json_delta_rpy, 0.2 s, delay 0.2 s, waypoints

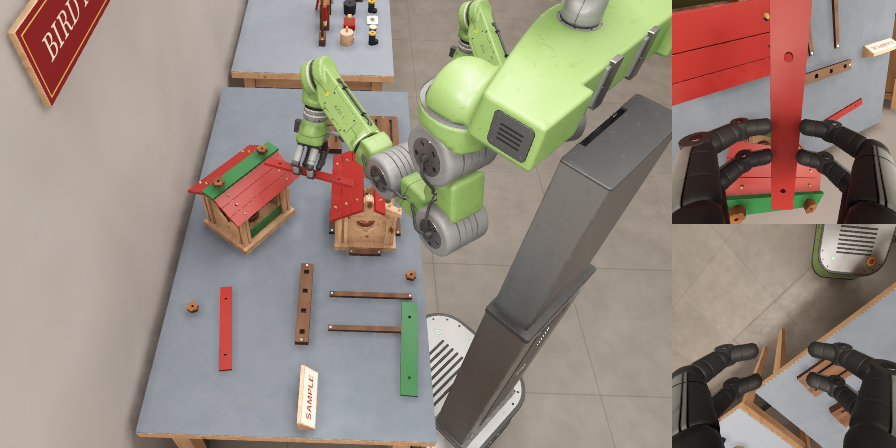R 471 -423 199, 0 0 -100, -10 99 0, 48, tips 18 -32 131, 18 32 131, -18 32 131, -18 -32 130. L 474 188 256, -14 29 -95, -45 83 32, 25, tips 18 22 130, 18 -19 130, -18 -19 130, -18 21 130. Base. Camera -270 803 1254, 45 -43 -78, -68 -73 1

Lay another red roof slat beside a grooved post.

{"right": {"position": {"x": 0.5, "y": 0.8, "z": -0.1}, "rotation": {"roll": -0.2, "pitch": 0.0, "yaw": 0.1}, "thumb": {"thumb_x": 0.0, "thumb_y": 0.1, "thumb_z": 0.0}, "index": {"index_x": 0.0, "index_y": 0.7, "index_z": -0.1}, "middle": {"middle_x": 0.0, "middle_y": 0.8, "middle_z": -0.1}, "ring": {"ring_x": 0.0, "ring_y": -0.1, "ring_z": -0.1}}, "left": {"position": {"x": -52.3, "y": -115.2, "z": 0.0}, "rotation": {"roll": 5.3, "pitch": 3.7, "yaw": -42.4}, "grip": 0.08, "thumb": {"thumb_x": 0.0, "thumb_y": -4.9, "thumb_z": -2.7}, "index": {"index_x": 0.0, "index_y": 8.1, "index_z": -4.0}, "middle": {"middle_x": 0.0, "middle_y": 9.0, "middle_z": -4.1}, "ring": {"ring_x": 0.0, "ring_y": -10.0, "ring_z": -4.8}}, "base": {"forward": 0.2, "left": -0.3, "turn_left": 0.0}}
